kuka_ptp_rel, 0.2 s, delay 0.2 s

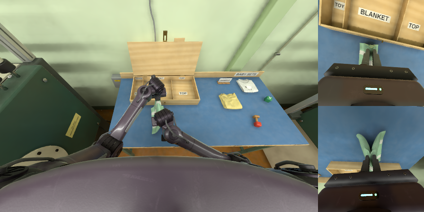R joints 11 19 -60 115 35 -95 19, 392 -17 182, 32 1 -95, -14 99 -3, 9. L joints 25 -2 -29 81 -21 -86 -122, 577 12 182, 33 0 -94, 14 -99 5, 8. Torso joints 888. Base. Head 0 57. Camera 125 0 786, 54 0 -84, 0 -100 0

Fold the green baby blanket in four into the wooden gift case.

R: PTP_REL {A1 -0.48, A2 1.41, A3 1.78, A4 2.15, A5 -2.28, A6 0.84, A7 -4.73}
R: GRIP(5.1)
L: PTP_REL {A1 -1.41, A2 1.28, A3 0.57, A4 3.58, A5 2.21, A6 0.22, A7 3.27}
L: GRIP(4.3)
